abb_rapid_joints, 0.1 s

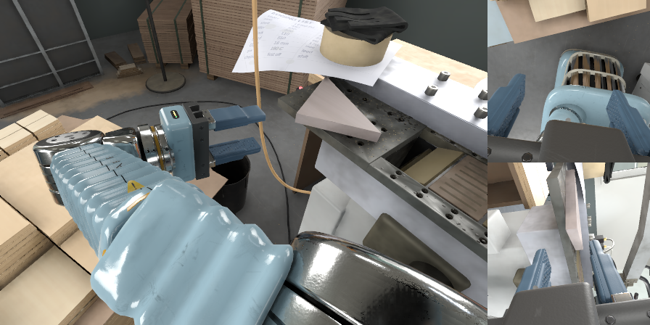R joints -110 39 -86 118 -53 109 23, 276 -222 625, -18 -98 -10, 2 -10 99, 46. L joints -20 7 2 79 -19 102 19, 424 204 604, 0 0 -100, 0 -100 0, 94. Torso joints 255. Camera 38 -44 871, 57 -39 -73, -57 -82 0
T_ROB_R: MoveAbsJ [-110.5,39.4,-85.6,118.2,-53.4,109.3,22.6], vmax, fine, tool0;
T_ROB_R: g_MoveTo 45.7;
T_ROB_L: MoveAbsJ [-20.1,7.0,1.8,78.7,-19.1,101.5,19.2], vmax, fine, tool0;
T_ROB_L: g_MoveTo 94.0;
Set_torso [254.9];

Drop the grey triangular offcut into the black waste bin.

T_ROB_R: MoveAbsJ [-112.2,39.5,-87.3,124.6,-57.9,106.4,26.4], vmax, fine, tool0;
T_ROB_L: MoveAbsJ [-20.2,6.9,1.8,78.8,-19.1,101.4,19.3], vmax, fine, tool0;
